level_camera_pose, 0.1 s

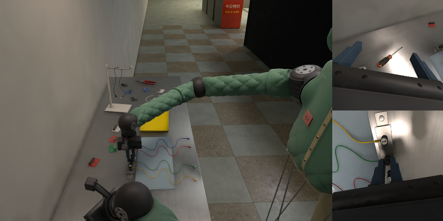R -171 829 991, 0 100 0, -99 0 -12, 14. L -207 603 494, -64 66 41, 53 0 85, 110. Base. Camera 1721, 0 49 87, 100 0 0
R457707498500600500401500488014 L448651373436566541553500585110 B500500500

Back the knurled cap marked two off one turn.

R457707498500600500401500488023
